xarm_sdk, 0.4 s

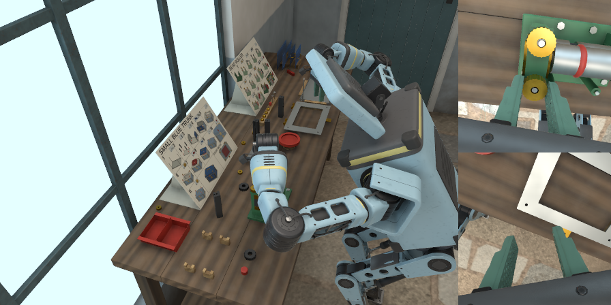R 381 -393 206, 1 1 -100, 60 -80 0, 42. L 441 213 152, 0 0 -100, -10 -99 0, 26. Base. Camera 156 1114 1083, 33 -71 -62, -93 -37 -7
right.set_servo_cartesian([380.8, -392.8, 205.6, -179.9, -0.5, 36.8])
right.set_gripper_position(323)
left.set_servo_cartesian([440.6, 213.4, 151.9, 179.9, -0.1, -5.8])
left.set_gripper_position(204)
base.move(0.0, 0.0, 0.0)

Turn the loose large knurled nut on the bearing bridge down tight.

right.set_servo_cartesian([380.9, -392.8, 205.5, -179.9, -0.4, 36.8])
left.set_servo_cartesian([441.1, 212.7, 150.8, 180.2, -0.5, -52.4])
left.set_gripper_position(122)
